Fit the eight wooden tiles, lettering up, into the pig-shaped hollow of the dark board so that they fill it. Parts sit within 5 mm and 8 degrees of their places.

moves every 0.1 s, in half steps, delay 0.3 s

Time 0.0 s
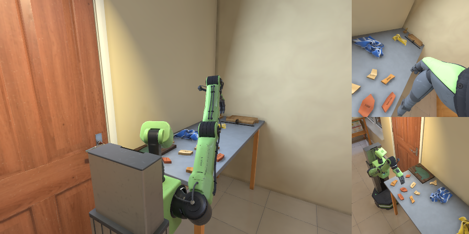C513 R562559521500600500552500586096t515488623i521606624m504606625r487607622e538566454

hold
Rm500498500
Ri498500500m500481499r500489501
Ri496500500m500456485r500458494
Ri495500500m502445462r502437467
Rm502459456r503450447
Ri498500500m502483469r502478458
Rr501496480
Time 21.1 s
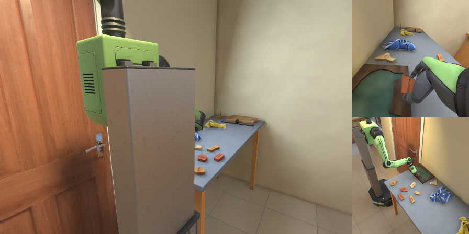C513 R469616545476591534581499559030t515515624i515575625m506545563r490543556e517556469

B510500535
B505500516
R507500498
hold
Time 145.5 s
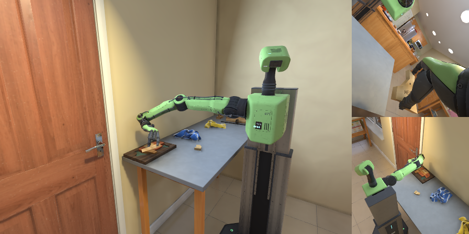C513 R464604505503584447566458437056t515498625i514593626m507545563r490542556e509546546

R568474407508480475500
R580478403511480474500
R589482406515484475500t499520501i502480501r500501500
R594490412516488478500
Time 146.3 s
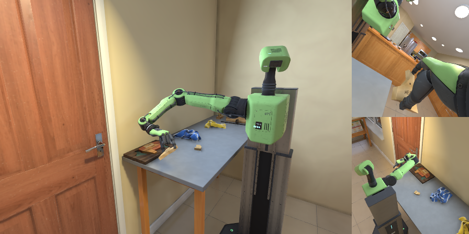C513 R492598475537585462564447444056t514498625i516593626m507545563r490543556e506535539

R574540426514530503500t502520501
R544544433511540510500
R516544440507546515500
R483544450504552520500
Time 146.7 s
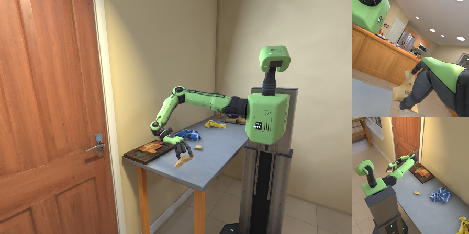C513 R514604457538588471554453430056t513498625i516593626m507545563r490543556e506532537

R459542460502558526500
R429536472502562530500
R408530485502564532500
R392522501503566535500
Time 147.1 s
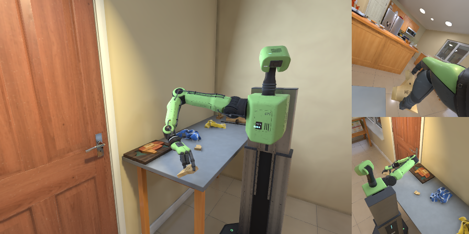C513 R512613446515593465531462413056t514498625i516593626m507545563r490543556e507535540

R382514517503566535500t502520501
R379506533504564533500
R381500546504562531500
R386496556507560530500
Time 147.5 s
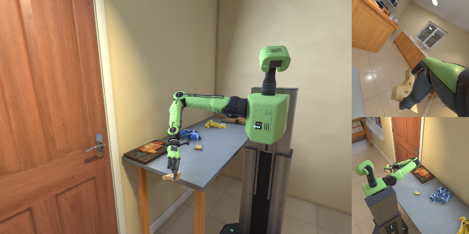C513 R490618446478592469498468405056t515498625i516593626m507545563r490543556e509542545

R391490566507558528500
R396488574506558525500
R402484583507558523500
R410484590507558522500
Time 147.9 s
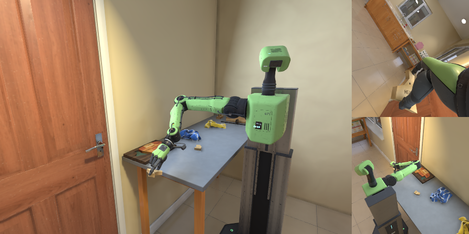C513 R468617455453587484469467411056t516498625i516593626m507545563r490543556e510547548

R415480595507558522500e513538511
R424478605506558519500e511536510
R431478610505560516500
R438478614506562515500
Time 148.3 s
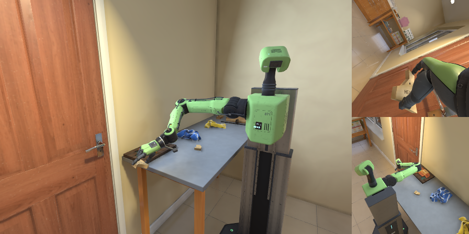C513 R446613475438578513439463430056t516498625i516593626m507545563r490543556e512555551

R447480617504564512500
R456480622503566510500
R466482626500568506500
R475486629497574503500
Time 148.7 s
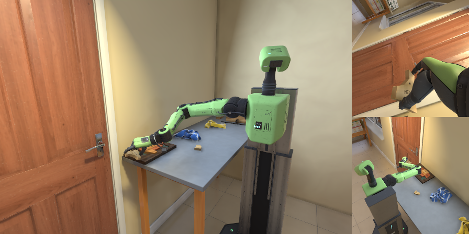C513 R433609499443571541419458460056t516498625i516593626m507545563r490543556e515564552

R488492629494576500500
R500500618489578496500
R509508604484576492500
R514516583476574490500
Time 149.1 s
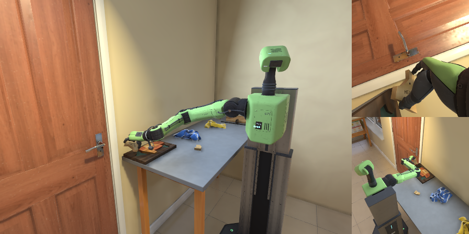C513 R428607521464571560411455499056t516498625i516593626m507545563r490543556e515571550

R519522561470570488500
R518524534465564486500
R515524512461556485500
R511520491464542488500
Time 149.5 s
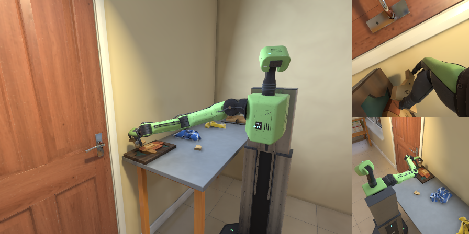C513 R431610541505583556424467556056t516498625i516593626m507545563r490543556e512579538

R506514481470530490500
R503508480477520494500
R502506482482514496500
R502502488490508499500
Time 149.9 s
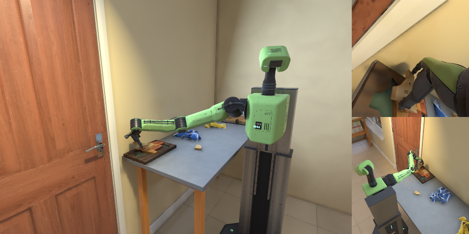C513 R434614540527592528445492583056t516498625i516593626m507545563r490543556e506578525

hold
hold
R500500500
hold
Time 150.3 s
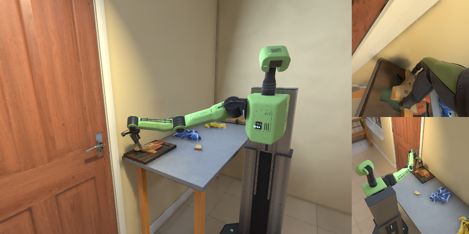C513 R434615537531594518450500587056t516498625i516593626m507545563r490543556e505576521

R499508497
R500516494
R498522493499500502500
R498520493
R499514496
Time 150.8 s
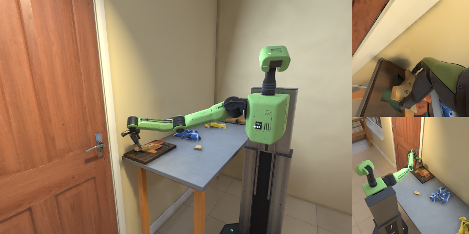C513 R434617536530594518450500587056t516498625i516593626m507545563r490543556e505576521

R501508498
R500504500
R500502500
hold
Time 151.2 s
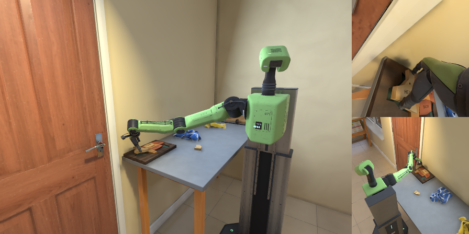C513 R434620536530594517450500587056t516498625i516593626m507545563r490543556e505577520

R500500500
hold
R501500498
R501500498
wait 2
R499506496
R499510491499500502500
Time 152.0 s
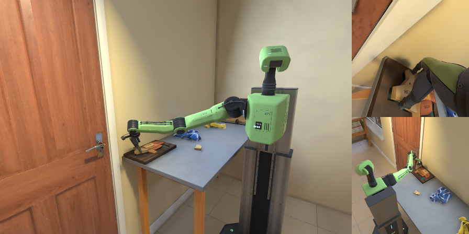C513 R434621536529594517450500587056t516498625i516593626m507545563r490543556e505578520

R500510494
R502506501500500500500
R502504505501500498500
R502502505
R503502503
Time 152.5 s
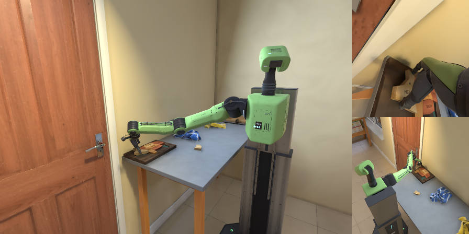C513 R433623534529594517450500587056t516498625i516593626m507545563r490543556e505579519

R502504501
R500504500t502520501i500480500
R500506500
R502506501
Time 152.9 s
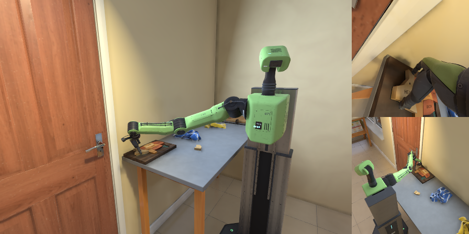C513 R434623535530594517450500587056t516498625i516593626m507545563r490543556e505579519

R503506499
R503506499
R501508498
hold
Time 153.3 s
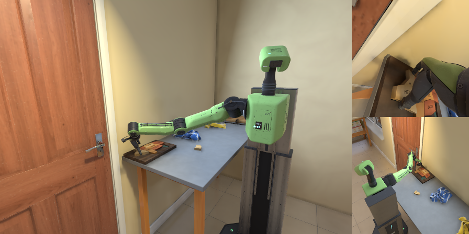C513 R434624535529594517450500587056t517498625i515593626m507545563r490543556e505579519

hold
hold
R500500500t500519501i502479501
R500496500
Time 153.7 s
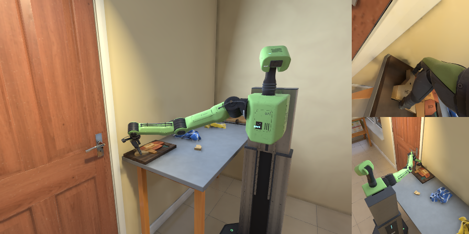C513 R434625535529594517450500587055t516499625i514593625m507545563r490543556e506579519

R500494500
R500494500
R502494501
hold
hold
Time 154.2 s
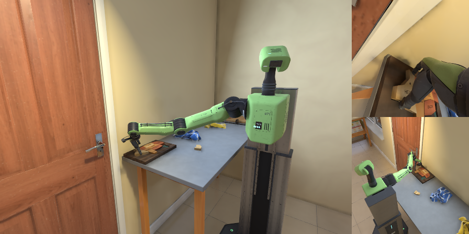C513 R434624535530594517450500587056t516499625i515593626m507545563r490543556e505579519

R500498500
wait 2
R502500501499498497500
R502502501
R502506501499498497500t499520501
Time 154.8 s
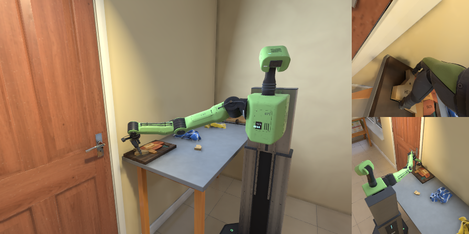C513 R434623536530594517450500587056t516499625i515593626m507545563r490543556e505579519

R500506500
R500506500
hold
R500504500
